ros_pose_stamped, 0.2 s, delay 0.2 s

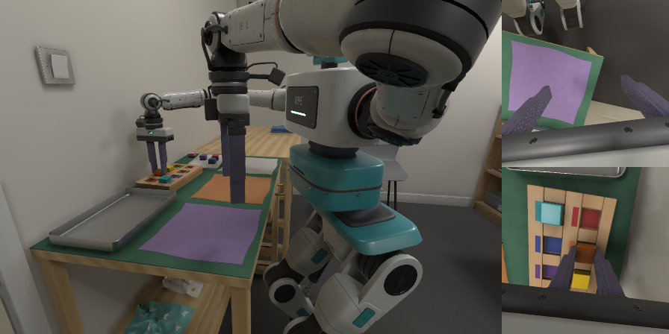R 573 -338 55, 0 0 -100, 89 -46 0, 31. L 350 175 183, 0 0 -100, 0 100 0, 128. Base. Camera 403 622 357, -19 -93 -31, -98 20 -1
right_pose: {position: {x: 0.5731, y: -0.3382, z: 0.0547}, orientation: {x: -0.854, y: -0.520, z: 0.000, w: 0.002}}
right_gripper: {position: 0.0315}
left_pose: {position: {x: 0.3498, y: 0.1749, z: 0.1826}, orientation: {x: 0.000, y: -1.000, z: 0.000, w: 0.000}}
left_gripper: {position: 0.1280}
base: {forward: 0.0000, left: 0.0000, turn_left: 0.000}

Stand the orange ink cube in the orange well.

right_pose: {position: {x: 0.5732, y: -0.3382, z: 0.0510}, orientation: {x: -0.854, y: -0.520, z: -0.001, w: 0.002}}
right_gripper: {position: 0.0266}
base: {forward: -0.0001, left: 0.0000, turn_left: 0.000}
